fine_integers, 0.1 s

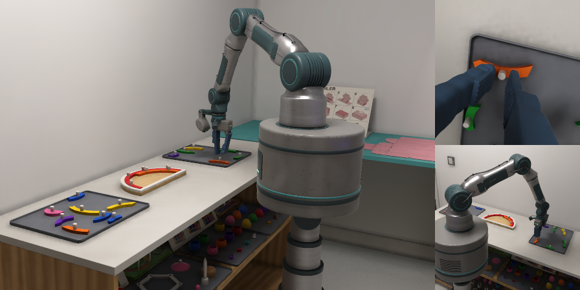R 362 -494 815, -1 0 -100, 91 -41 -1, 18. Base. Camera 133 1584 1332, 11 -97 -23, -99 -12 2
36216,-49439,81462,-26317,-17051,58,1828,0,0,0

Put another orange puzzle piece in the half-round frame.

36364,-49080,79959,-26310,-17061,49,1828,-13,-18,-1
